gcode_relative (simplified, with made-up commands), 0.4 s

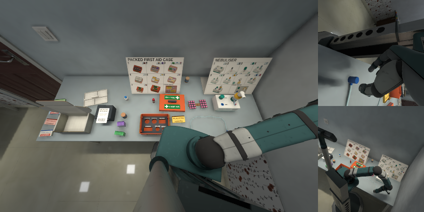R 276 -283 68, 18 48 -86, -94 35 0, 22, tips 15 21 124, 15 72 125, 6 43 75. Base. Camera -4 190 822, 39 12 -92, 29 -96 0

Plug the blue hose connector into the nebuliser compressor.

G91 G1 X4.9 Y13.7 Z-31.7 A0.0 B0.0 C1.7 S21.7
